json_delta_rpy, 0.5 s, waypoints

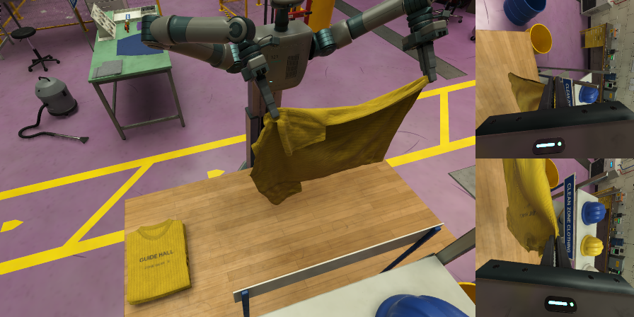R 636 -263 743, 64 20 -74, 77 -16 62, 5. L 634 308 744, 71 1 -71, 71 0 71, 4. Base. Camera 1207 -523 1248, -64 15 -75, 28 96 -4

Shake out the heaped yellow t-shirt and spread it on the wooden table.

{"right": {"position": {"x": -0.7, "y": -0.1, "z": 0.4}, "rotation": {"roll": 0.0, "pitch": -0.1, "yaw": 0.0}, "grip": 0.05}, "left": {"position": {"x": -0.5, "y": -0.2, "z": 0.4}, "rotation": {"roll": -0.1, "pitch": 0.0, "yaw": 0.1}, "grip": 0.00}, "base": {"forward": 0.0, "left": -0.1, "turn_left": 0.0}}
